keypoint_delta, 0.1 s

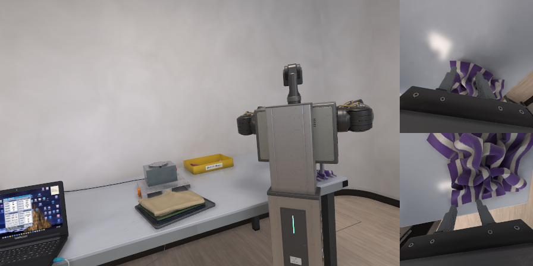R 685 491 1403, 0 100 0, 94 0 35, 45. L 626 491 1550, 0 100 0, 78 0 62, 45. Base. Camera 545, -1 12 99, 99 11 0

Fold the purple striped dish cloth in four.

R499505499 L500505499 B500500500
